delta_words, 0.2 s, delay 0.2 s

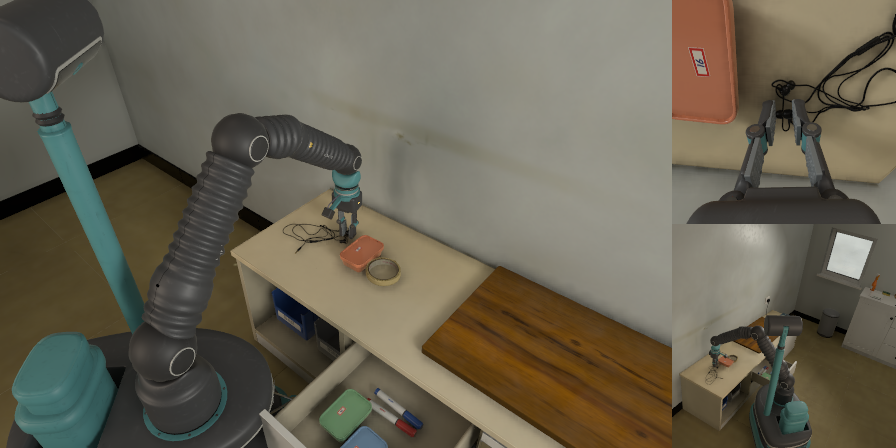R -3 852 1070, -1 100 -1, -86 0 51, 18. Camera 1282, -3 61 79, 100 4 0

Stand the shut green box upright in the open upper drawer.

R down 4 away 1 tipaway 0 close 18
